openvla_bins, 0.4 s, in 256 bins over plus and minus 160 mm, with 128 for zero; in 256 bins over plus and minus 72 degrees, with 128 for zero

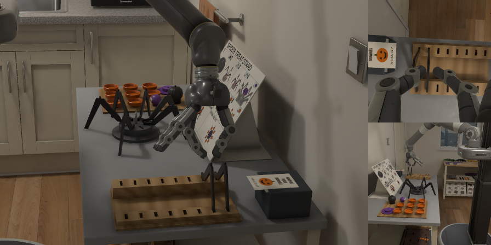R 63 66 1524, 4 100 -1, -98 4 -18, 12, tips 0 -19 176, 30 125 157, 0 17 178, -30 124 157. Base. Camera 781, 3 -93 -37

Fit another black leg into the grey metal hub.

129 137 131 128 128 127 21 128 128 128 128 128 128 128 128 128 128 128 128 128 128 128
